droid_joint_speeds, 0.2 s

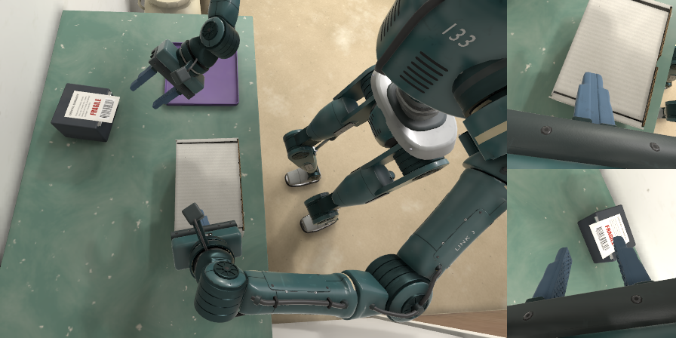R joints 98 32 -116 101 -148 58 30, 616 -125 167, 81 3 -58, 54 -40 74, 50. L joints 53 33 -35 73 88 -88 108, 567 169 152, 6 -68 -73, -99 5 -13, 0. Torso joints 416. Base. Camera 544 308 744, -17 -33 -93, -96 28 8

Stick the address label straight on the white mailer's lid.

[-0.15, 0.02, -0.18, -0.47, -0.22, -0.43, -0.38, 0.54, 0.06, 0.01, 0.07, -0.05, 0.05, -0.04, 0.64, 1.00, 0.000, 0.000, 0.000, 0.00]
